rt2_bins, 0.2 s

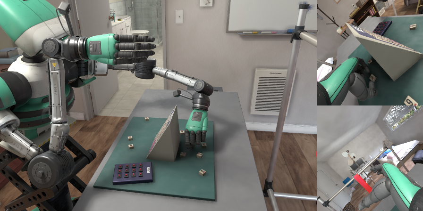R 498 8 440, 55 83 -13, 84 -53 15, 96, tips 15 -12 123, 21 106 124, 4 106 125, -13 107 122, -28 104 102. L 602 174 24, 0 0 -100, -6 100 0, 16, tips 18 -25 106, 17 -68 107, 6 -43 74, -10 -40 66, -21 -39 60. Camera 837 -592 575, -39 81 -43, 91 42 -4

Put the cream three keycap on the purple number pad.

0 128 128 128 128 128 128 0 128 128 128 128 128 128 128 128 128 128 128 128 128 128 128 128 128 123 128 128 128 213 128 128 128 128 128 128 128 128 128 128 128 128 128 128 128
